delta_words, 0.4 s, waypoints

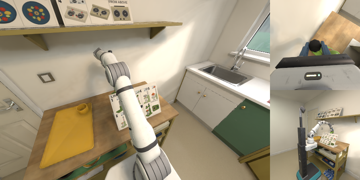R -208 410 810, 23 82 52, 92 0 -40, 41. Base. Camera 726, 0 63 77, 100 0 0

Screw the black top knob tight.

R left 1 down 2 near 2 cw 21 tipleft 1 close 4 B500500500
